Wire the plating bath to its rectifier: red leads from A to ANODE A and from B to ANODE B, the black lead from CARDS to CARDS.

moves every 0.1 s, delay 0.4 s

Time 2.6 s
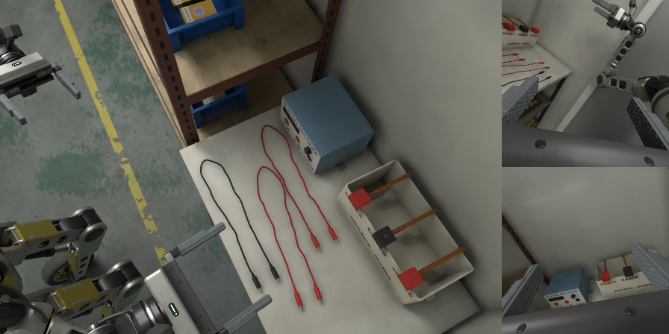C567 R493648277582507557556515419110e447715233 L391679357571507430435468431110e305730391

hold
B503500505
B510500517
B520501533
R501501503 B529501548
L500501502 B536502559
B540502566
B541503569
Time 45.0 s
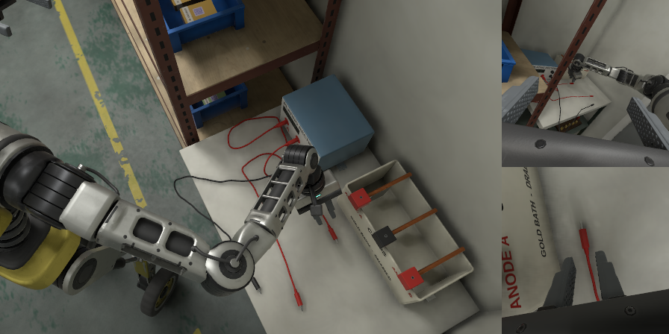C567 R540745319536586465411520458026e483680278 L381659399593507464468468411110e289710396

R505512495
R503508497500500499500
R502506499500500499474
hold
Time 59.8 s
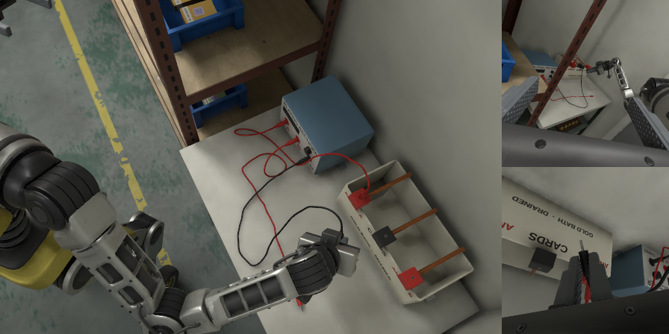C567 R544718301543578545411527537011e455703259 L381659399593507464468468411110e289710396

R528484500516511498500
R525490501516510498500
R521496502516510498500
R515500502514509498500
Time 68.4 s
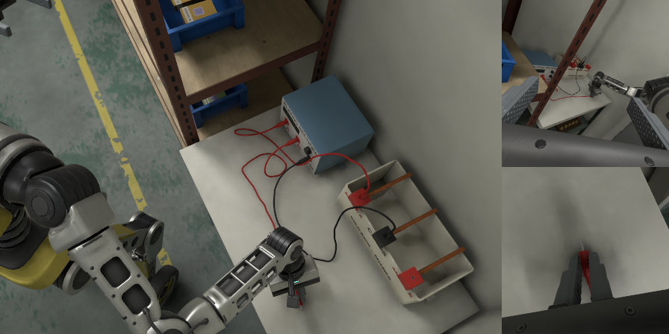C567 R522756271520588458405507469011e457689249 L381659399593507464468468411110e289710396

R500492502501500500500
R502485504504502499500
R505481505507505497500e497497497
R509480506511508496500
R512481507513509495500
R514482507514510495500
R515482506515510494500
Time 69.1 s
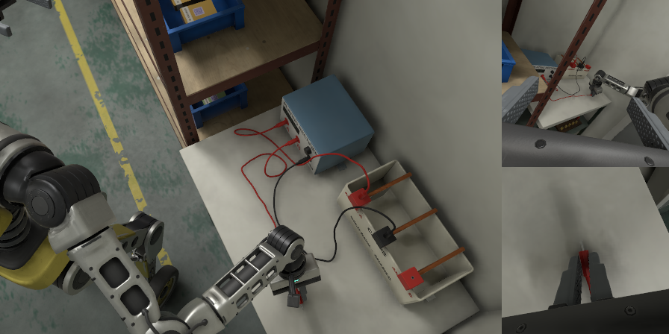C567 R522752272521589460405508470011e457688249 L381659399593507464468468411110e289710396

R516482505515510494500
R517482505514509494500
R518482506514509494500
R518483505514510494500
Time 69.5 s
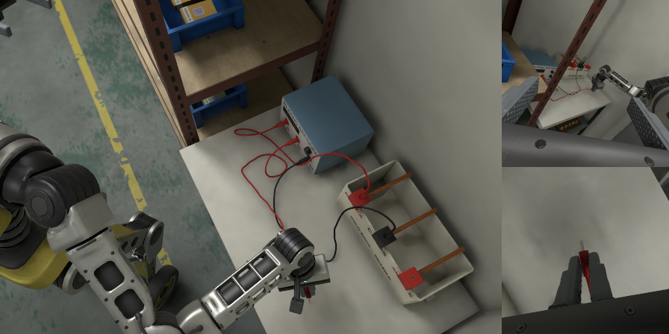C567 R527744275522594474403519485011e456689249 L381659399593507464468468411110e288710396

R519484504515510495500
R519484503515510495500
R520483503514509494500
R520483503514509494500
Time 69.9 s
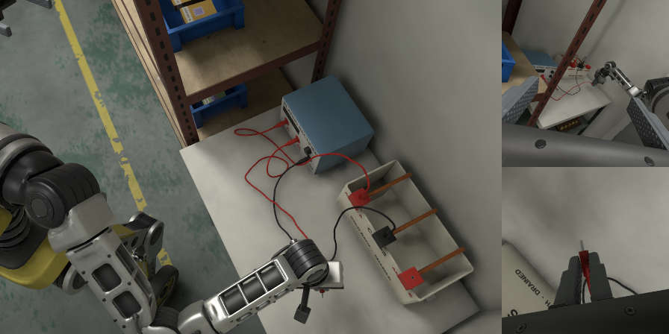C567 R534736278528596492404528504011e455692250 L381659399593507464468468411110e288710396

R520483503514510494500
R520483502514510494500
R521483501515510494500
R521483501515510494500
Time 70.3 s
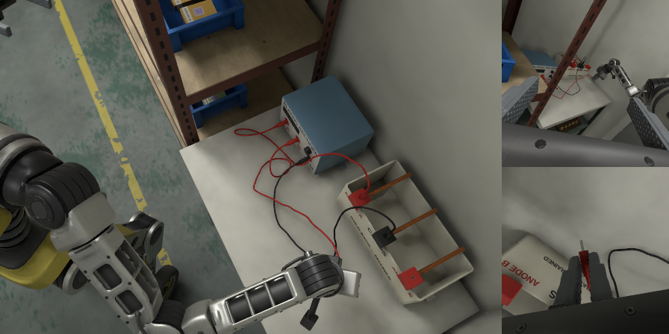C567 R543729279535593508409532525011e457695253 L381659399593507464468468411110e289710396

R521483500514509494500
R521483500514509494500
R521484499515510494500
R521484498515510495500
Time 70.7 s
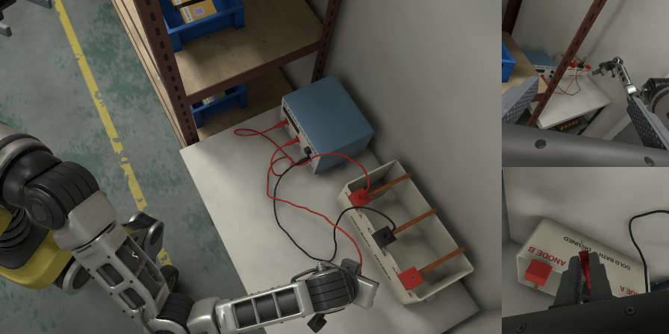C567 R551721280545587522417532545011e459696256 L381659399593507464468468411110e288710396

R522485498514510495500
R523486498514510494500
R523488498514510494500
R524490499515510494500
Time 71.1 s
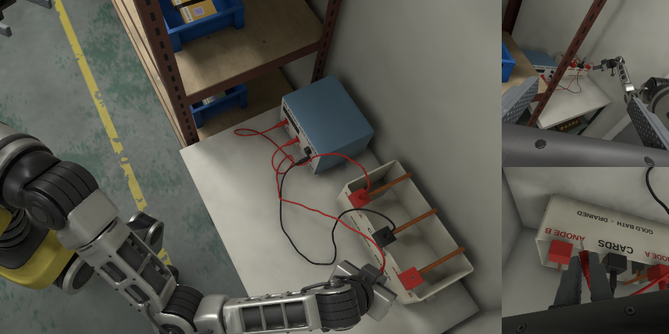C567 R561714281556576533427526563011e462697260 L381659399593507464468468411110e288710396

R521494501515510494500
R517499503514509495500
R512501503512508495500
R508501502509506496500
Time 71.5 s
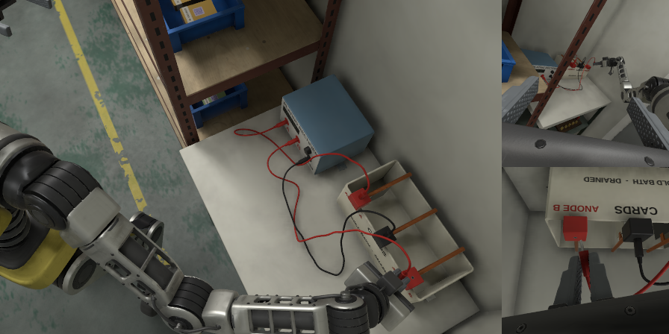C567 R570708280566564539439516577011e466697264 L381659399593507464468468411110e288710396

R503500501505504498500
hold
hold
R500500500
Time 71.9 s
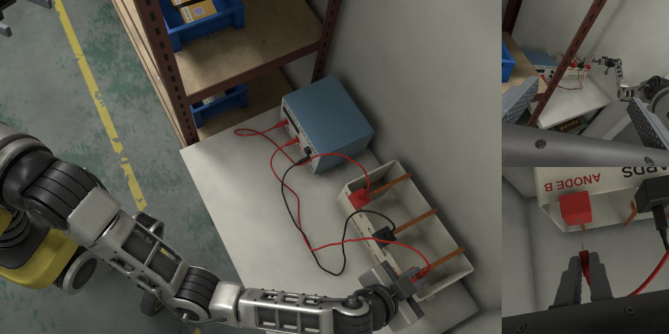C567 R578707281576550542451503587011e468699269 L381659399593507464468468411110e288710396

R500501500
R500504500
R500507500500499500500
R500510500
R500512501
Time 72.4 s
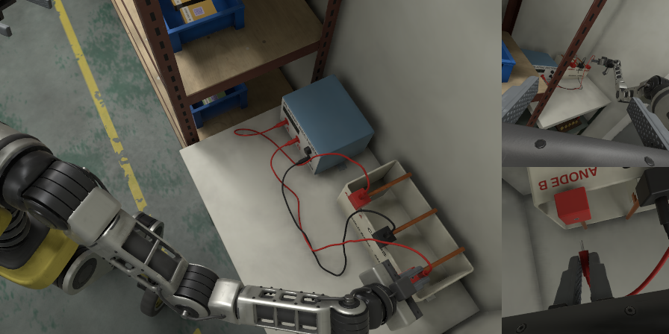C567 R579707281578546541454500589011e467701270 L381659399593507464468468411110e288710396

R500513501
R500512500500500501500
R500512499
R500512500
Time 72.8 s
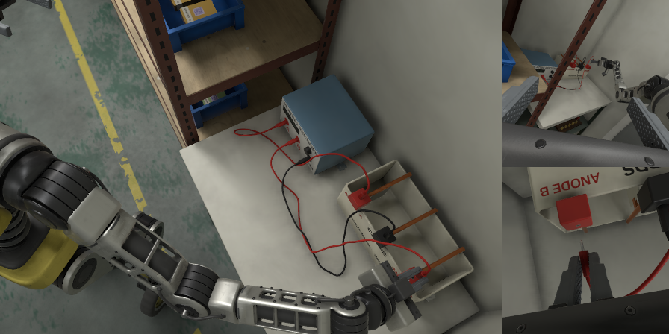C567 R579710281578546542453500588011e467701271 L381659399593507464468468411110e288710396

R500518500
R500518500
R500521500
R500523500
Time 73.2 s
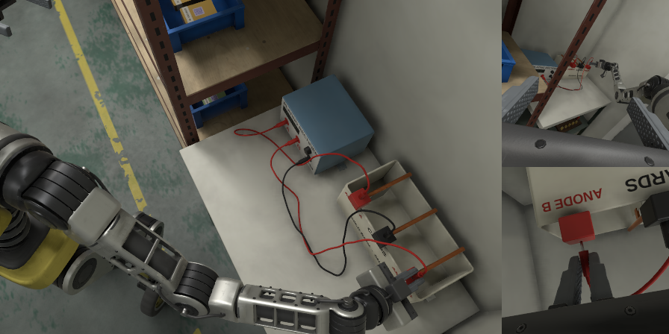C567 R579714281578546542453499588011e467702272 L380659399593507464468468411110e289710396

R500524500
R500522500
R500511500
R500501500
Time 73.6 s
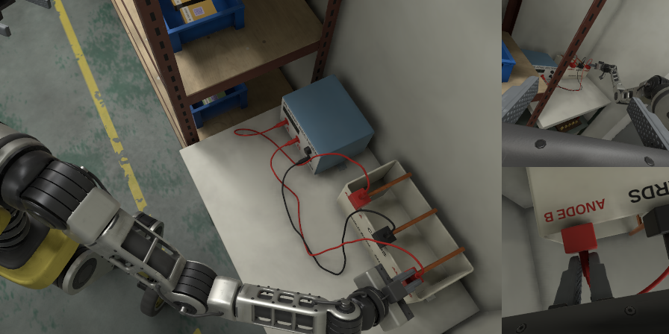C567 R579717281579544542453500588011e466704272 L380659399593507464468468411110e288710396

R500498501
hold
R500498500
hold
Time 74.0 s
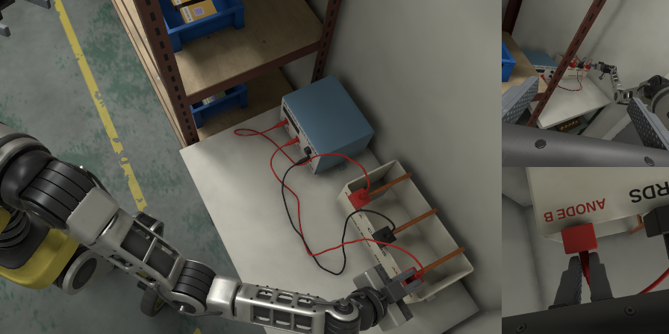C567 R579717281580544542453500588011e466704273 L380659399593507464468468411110e288710396

R500498500500500500515
hold
hold
hold
